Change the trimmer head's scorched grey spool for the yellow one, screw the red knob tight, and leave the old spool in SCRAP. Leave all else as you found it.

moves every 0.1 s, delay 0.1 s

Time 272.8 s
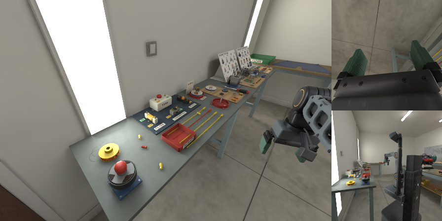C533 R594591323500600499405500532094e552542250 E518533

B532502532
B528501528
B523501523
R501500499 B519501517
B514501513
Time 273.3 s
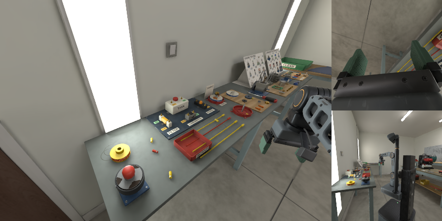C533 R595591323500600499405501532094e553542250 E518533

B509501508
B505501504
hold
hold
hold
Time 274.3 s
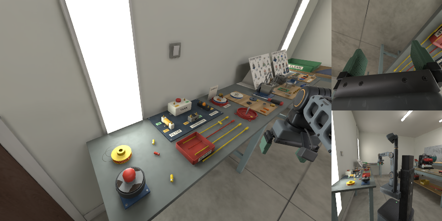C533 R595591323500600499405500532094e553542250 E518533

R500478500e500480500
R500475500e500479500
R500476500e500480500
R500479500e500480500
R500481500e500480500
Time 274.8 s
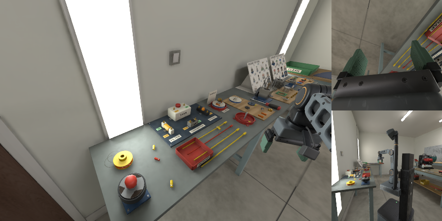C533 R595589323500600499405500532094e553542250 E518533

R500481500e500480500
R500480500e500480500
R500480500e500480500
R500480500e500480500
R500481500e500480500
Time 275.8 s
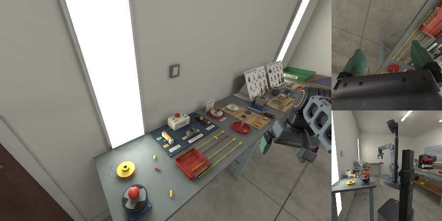C533 R594592323500600499405500532094e553542250 E518533

hold
hold
hold
E503509
E512532
E522561
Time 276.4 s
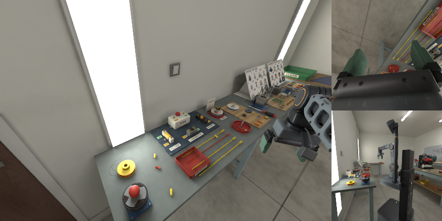C536 R596591322500600499406500534094e553541249 E519536

E530583
E531584
E523563
hold
hold
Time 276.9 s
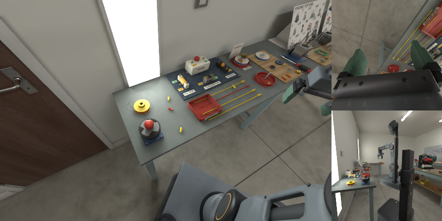C557 R608583313500600499411500546094e555533247 E527557

hold
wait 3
R499499500500500500464
R492500501500499500500
R482500502500498500500
R468499503500496500500
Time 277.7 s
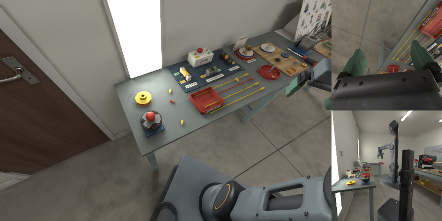C558 R605583313500600499411501545094e554533245 E527558

R457499504500495500500
R452500505500495500500
R450500505500494501500
R449500505500494501500
R448499505500494501500
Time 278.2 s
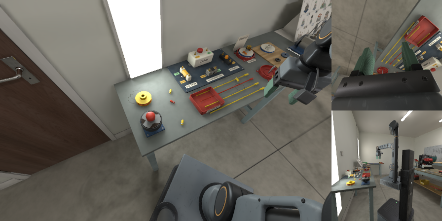C558 R581583315501600499407501536058e549533236 E527558

R448499505500494501500
R448500505500494501500
R448501505500494501500
R448501505500494501500
R448501505500494501500
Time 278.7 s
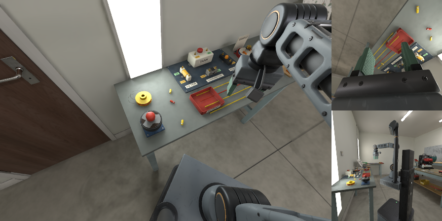C558 R552583318501600499403501526058e551533234 E527558

R448502506500494501500
R448504506500494501500
R448505505500494501500
R449506505500494501500
R449509506500494501500
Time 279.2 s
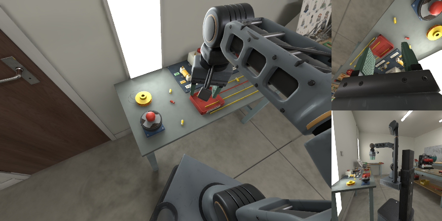C558 R524585320501600499401501514058e550533242 E527558

R449512506500494501500
R450515505500494501500
R452519505501494501500
R454523505501494500500
R458529505500494500500
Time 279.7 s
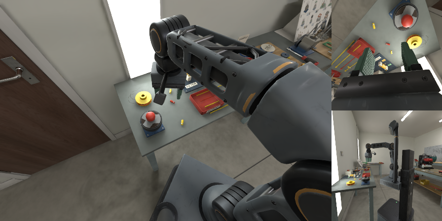C558 R497593323501600500400500503058e541534254 E527558

R463535505500494501500
R472540504500495501500
R481541502500495501500
R491533502500496501500
R497522501500497501500
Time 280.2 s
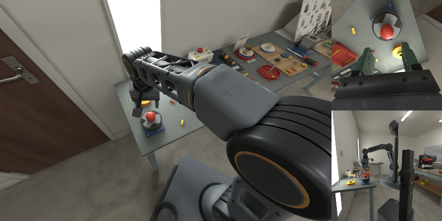C558 R481613324500600500400500492058e532538263 E527558

R500511500
hold
R500500500
hold
R500501500
R502506501
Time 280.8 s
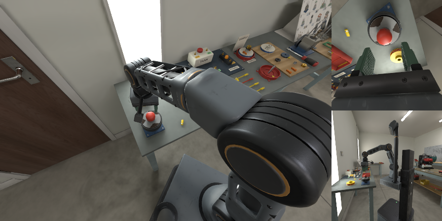C558 R481617324500600500400500490058e532538263 E527558

R503514502500499500500
R504524502
R504530501500498500500
R503527501
R502521501
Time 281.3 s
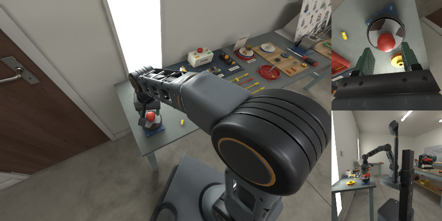C558 R483629325500600500401500488058e529540267 E527558

R501516500
R500512500
R500507500
hold
hold
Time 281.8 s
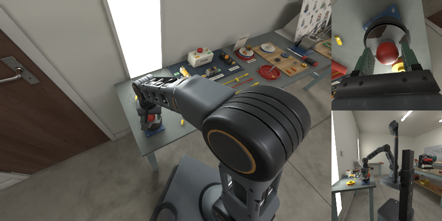C558 R483635325500600500401500488058e528542269 E527558

R500499500501500500460
R500499500500500500460
R500500500500500500460
hold
hold
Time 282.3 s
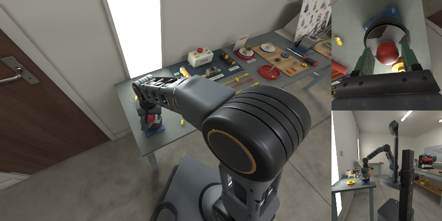C558 R483635325500600500401500488054e528541269 E527558

R500500499500500500460
R502500500500500499460
R502500500500500500490
R501500500500500500490
R501500500500500500490
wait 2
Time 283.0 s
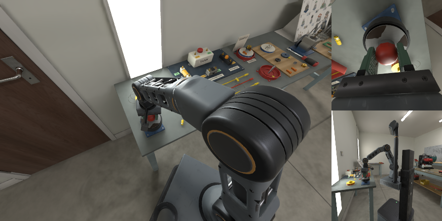C558 R483635325500600500401500488041e528541269 E527558

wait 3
R502500500500479500500
R502499500500458500500
R502499500500451499500
R502500500500451499500
R502500500501451500500
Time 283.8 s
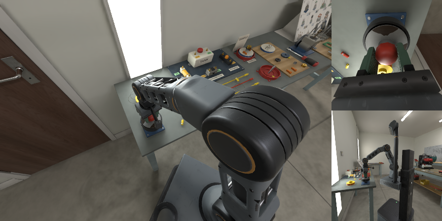C558 R483635325499600500431499428041e528542269 E527558

R502499500501450500500
R502499500501450499500
R502499500501450499500
R502499500501450499500
R502499501501450500500
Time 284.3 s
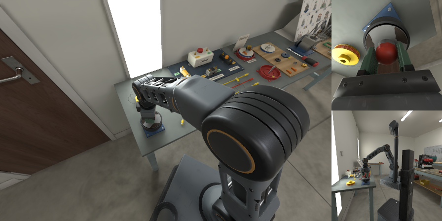C558 R482635325500600499518499402041e528542269 E527558

R502499501501450500500
R502499501501451500500
R502499501502451500500
R502498501502450500500
R502498501502450501500
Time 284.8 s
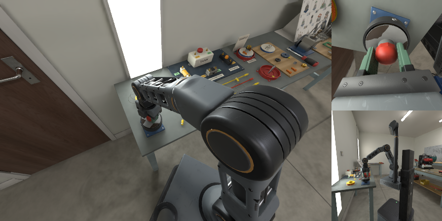C558 R483635325501600499590499457041e528542269 E527558

R502498501501450501500
R502497502501450501500
R501497502501454501500
R501497502501472501500
R501497501501490501500
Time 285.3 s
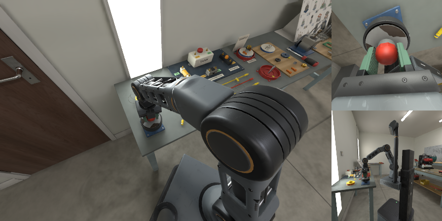C558 R483635325501600499594499535041e528542269 E527558

hold
hold
R501500500500500500500
hold
hold
hold
R500500500
hold
hold
hold
R501500500500500500511
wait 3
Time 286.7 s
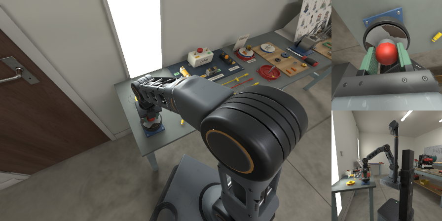C558 R483635325501600499593499537041e528542269 E527558

R500500500
hold
R500499500500505501500
R501498501501524501500
R501498501501543500500
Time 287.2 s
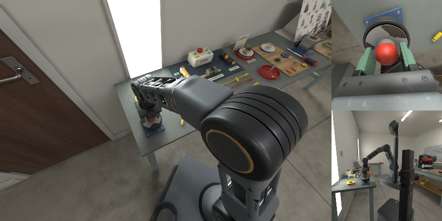C558 R483635325500600499596500529052e528541269 E527558

R500499501500551500500
R500499500500553500500
R500500500500553500500
R500500500500552500500
R500500500499552500500
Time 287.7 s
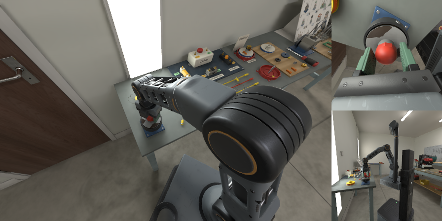C558 R483635325500600500577500437052e528541269 E527558

R500500500499552501500
R500500500500553500500
R500500500500553500500
R500500500500552500500
R501500500500552500500
